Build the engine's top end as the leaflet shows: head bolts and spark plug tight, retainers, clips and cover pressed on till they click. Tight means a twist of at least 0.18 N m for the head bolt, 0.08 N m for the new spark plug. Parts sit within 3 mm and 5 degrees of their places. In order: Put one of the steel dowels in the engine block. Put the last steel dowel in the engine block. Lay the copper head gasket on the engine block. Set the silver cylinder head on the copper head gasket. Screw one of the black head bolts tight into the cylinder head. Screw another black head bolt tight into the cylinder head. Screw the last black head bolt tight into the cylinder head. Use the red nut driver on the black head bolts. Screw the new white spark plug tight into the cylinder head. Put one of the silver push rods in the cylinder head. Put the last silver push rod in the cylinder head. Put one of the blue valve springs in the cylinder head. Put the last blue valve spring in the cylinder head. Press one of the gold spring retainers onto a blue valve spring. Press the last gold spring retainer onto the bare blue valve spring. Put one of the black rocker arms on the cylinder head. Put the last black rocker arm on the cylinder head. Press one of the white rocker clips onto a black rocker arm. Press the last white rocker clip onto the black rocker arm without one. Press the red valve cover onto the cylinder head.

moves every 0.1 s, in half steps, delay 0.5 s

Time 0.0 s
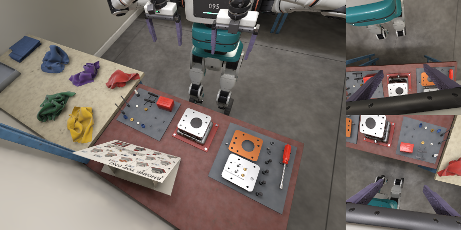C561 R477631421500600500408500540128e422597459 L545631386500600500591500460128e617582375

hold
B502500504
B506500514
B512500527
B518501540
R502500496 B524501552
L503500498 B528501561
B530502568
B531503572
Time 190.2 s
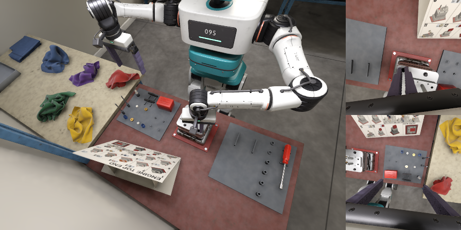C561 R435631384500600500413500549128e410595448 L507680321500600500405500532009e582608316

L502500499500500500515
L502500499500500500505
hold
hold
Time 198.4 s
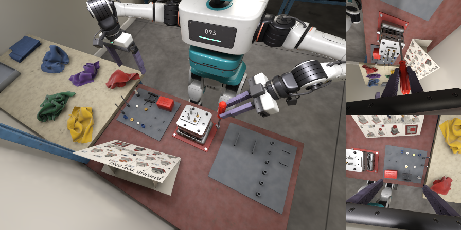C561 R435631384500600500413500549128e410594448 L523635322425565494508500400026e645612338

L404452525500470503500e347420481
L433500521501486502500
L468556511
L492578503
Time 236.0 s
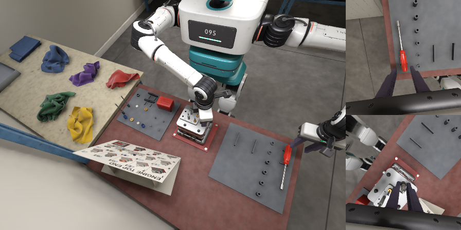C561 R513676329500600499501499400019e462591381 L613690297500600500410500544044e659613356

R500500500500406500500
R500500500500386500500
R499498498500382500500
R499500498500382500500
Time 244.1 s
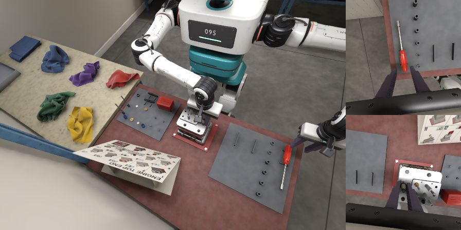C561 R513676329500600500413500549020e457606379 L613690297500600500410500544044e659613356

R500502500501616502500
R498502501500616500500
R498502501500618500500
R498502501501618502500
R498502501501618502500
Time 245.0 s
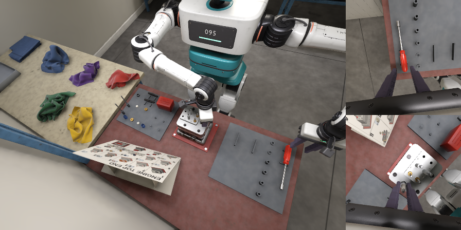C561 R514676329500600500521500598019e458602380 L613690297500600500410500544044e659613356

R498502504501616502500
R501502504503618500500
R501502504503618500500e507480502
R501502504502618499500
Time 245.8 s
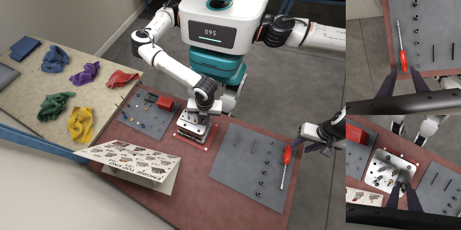C561 R513676329500600499591500458019e460597380 L613690297500600500410500544044e659613356

R502502503500550500514
R502502503502524499508
hold
R500500500
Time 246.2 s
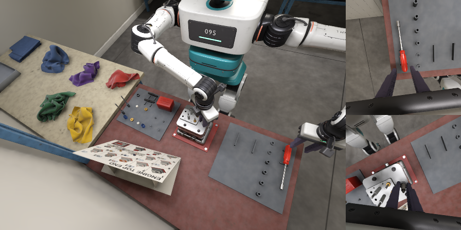C561 R513676329500600500525500403019e461593381 L613690297500600500410500544044e659613356

hold
hold
R499500498500492500500
R500500500500450500500
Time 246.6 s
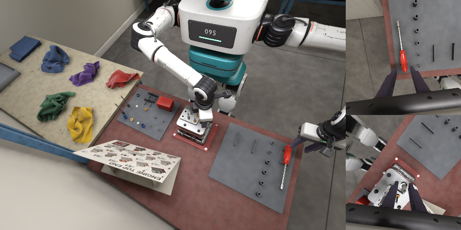C561 R513677329500600500501500400033e461592381 L613690297500600500410500544044e659613356

R500500500500406500500
R502500499500386500500
R500500500500382500500
R500500500500382500500
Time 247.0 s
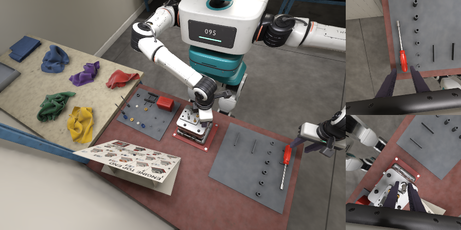C561 R513677329500600500503500400027e461592381 L613690297500600500410500544044e659613356

R500500500500382500500
R502500499499382498500
R500500500499382498500
R500500500500384500500
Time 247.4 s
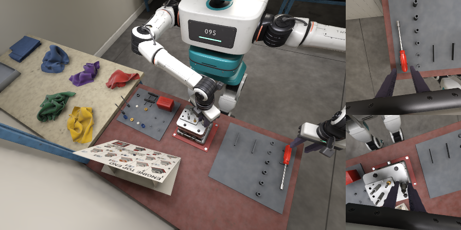C561 R513676329500600500574500433027e460596380 L613690297500600500410500544044e659613356

R500500500500384500500
R500500500500382500500
R500500500500382500500
R500500500500382500500
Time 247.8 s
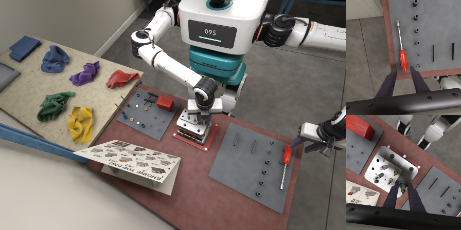C561 R513676329500600500599500516027e459600380 L613690297500600500410500544044e659613356

R500500500500382500500
R500500500500382500500
R500500500500382500500
R500500500502382499500
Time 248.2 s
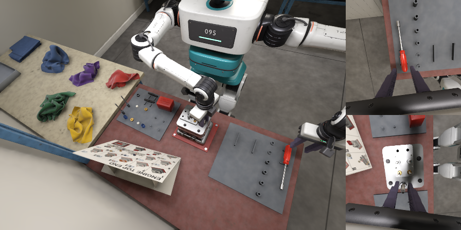C561 R513676329500600500549500587027e458602380 L613690297500600500410500544044e659613356

R500500500500388500500
R500500500500416500500
R500500500500448500472
R500502500500476500500
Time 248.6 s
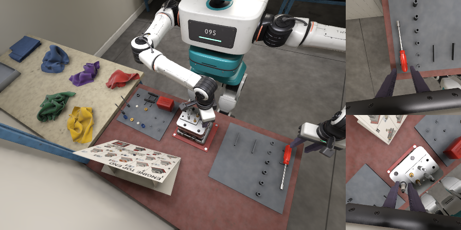C561 R513676329500600500463500593027e458605379 L613690297500600500410500544044e659613356

hold
R500500500
hold
hold
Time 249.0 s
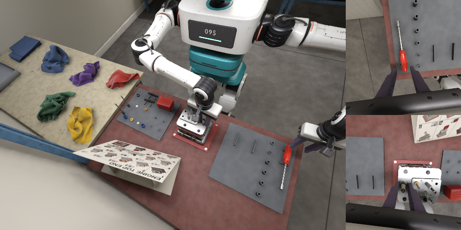C561 R513676329500600500416500555027e457606379 L613690297500600500410500544044e659613356

hold
hold
R500500500500550500500e503486500
R500500500500600500500
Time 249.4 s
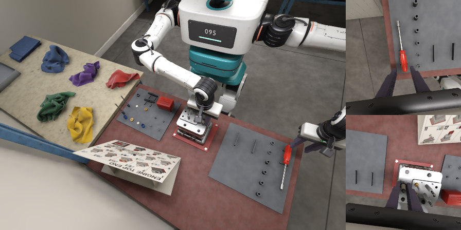C561 R513677329500600500413500549019e457606379 L613690297500600500410500544044e659613356

R500500500501616502500
R498500501501616502500
R498500501500618500500
R498500501500618500500
R498500501501618502500
R498500501501618502500
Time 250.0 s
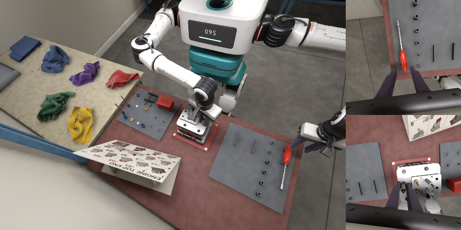C561 R513677329500600500446500584019e458604379 L613690297500600500410500544044e659613356

R500500503500618500500
R500500503500618500500
R500500503501618502500
R500500503503618500500
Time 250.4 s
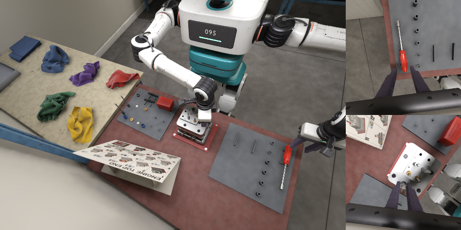C561 R513677329500600500532500595019e458602380 L613690297500600500410500544044e659613356

R500500503502616499500
R501500504500616500500
R501500504501618502500
R501500504503618500500
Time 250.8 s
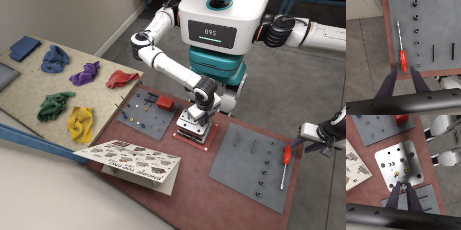C561 R513677329500600500594500534019e459600380 L613690297500600500410500544044e659613356

R501500504500618500500
R502500503500612500500e511476502
R502500503503584500500
R502500503502552499514
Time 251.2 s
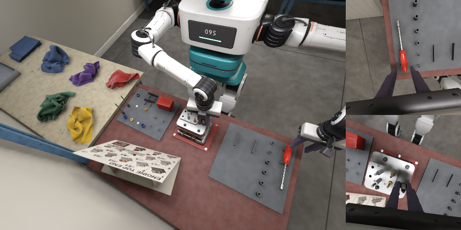C561 R513677329500600500585500448019e460597380 L613690297500600500410500544044e659613356

R501500502500524500508
hold
hold
R501500502502492499500
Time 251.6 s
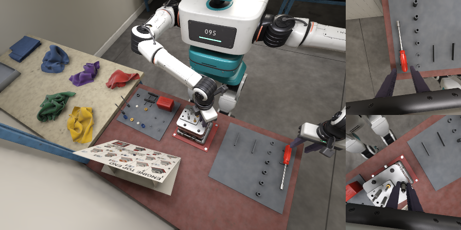C561 R513677329500600500517500402019e461593381 L613690297500600500410500544044e659613356

R500500500502450499500
R499500498500406500500
R500500500500386500500
R500500500500382500500
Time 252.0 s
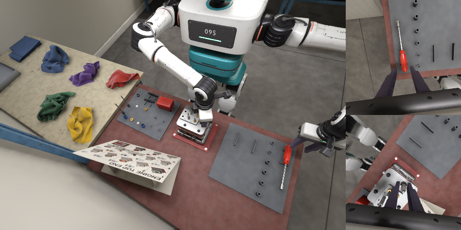C561 R513677329500600500501500400027e461592381 L613690297500600500410500544044e659613356

R499500498499382498500
R500500500499382498500
R500500500500382500500
R500500500500382500500
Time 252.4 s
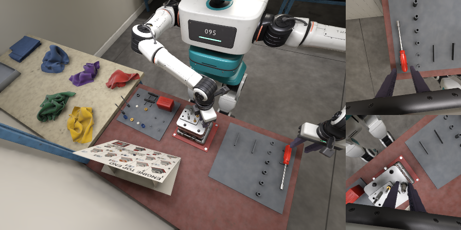C561 R513677329500600500547500412027e460595380 L613690297500600500410500544044e659613356

R502500499500382500500
R500500500500384500500
R500500500500384500500
R500500500499382498500
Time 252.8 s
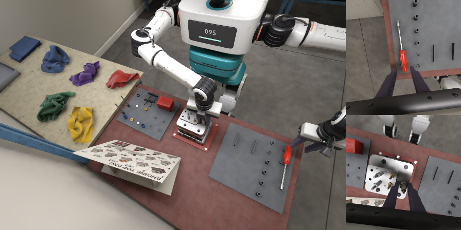C561 R513677329500600500596500471027e459598380 L613690297500600500410500544044e659613356

R500500500500382500500
R500500500500382500500
R500500500500382500500
R500500500500382500500
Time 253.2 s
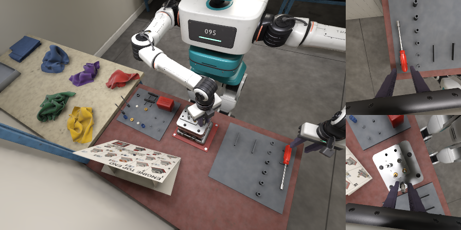C561 R513677329500600500576500565027e459602380 L613690297500600500410500544044e659613356

R500500500500382500500
R500500500500388500500
R500500500500416500500
R500500500500448500472
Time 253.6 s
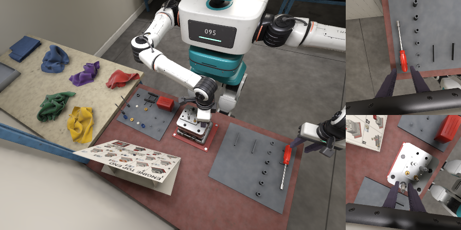C561 R513677329500600500495500600027e458604379 L613690297500600500410500544044e659613356

R500500500500476500500
hold
hold
hold
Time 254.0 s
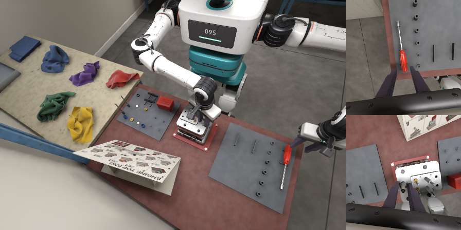C561 R513677329500600500422500563027e457606379 L613690297500600500410500544044e659613356

hold
hold
hold
R500500500501550502504
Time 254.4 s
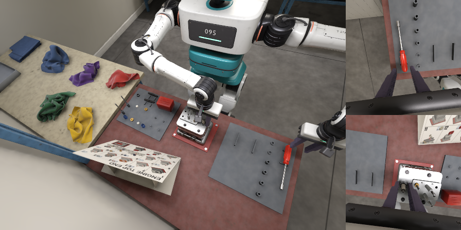C561 R513677329500600500413500549021e457606379 L613690297500600500410500544044e659613356

R500502500501600502500e504486502
R500502500500616500500
R498502501500616500500
R498502501500618500500
R498502501500618500500
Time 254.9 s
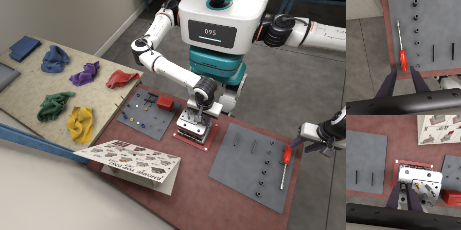C561 R513677329500600500421500562019e458606379 L613690297500600500410500544044e659613356

R498502501500618500500
R500502503500618500500
R500502503500618500500
R500502503502618499500
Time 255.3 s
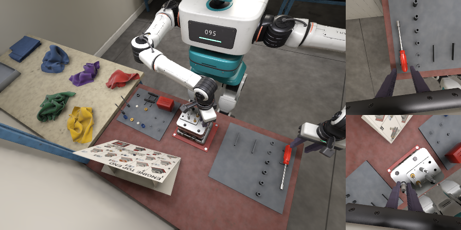C561 R513677329500600500499500600020e458603380 L613690297500600500410500544044e659614356

R500502503502618499500
R500502503501616502500
R500502503501616502500
R500502503502618499500
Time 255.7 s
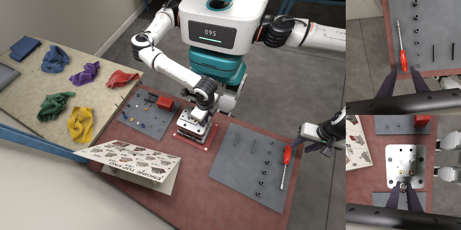C561 R513677329500600500577500563020e458601380 L613690297500600500410500544044e659614356

R500502503500618500500
R501502504501618502500
R501502504503618500500e511476502
R502502503502612499500
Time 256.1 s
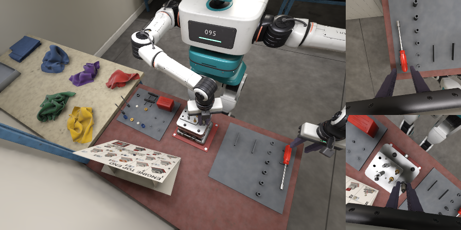C561 R513677329500600500598500479020e459599380 L613690297500600500410500544044e659614356

R501502502501584502500
R501502502501552502515
R501502502500524500508
hold
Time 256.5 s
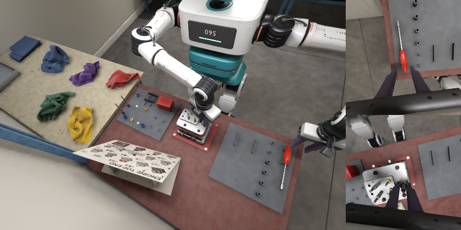C561 R513677329500600500544500410020e460595381 L613690297500600500410500544044e659613356

hold
hold
R500500500
R500498500500492500500
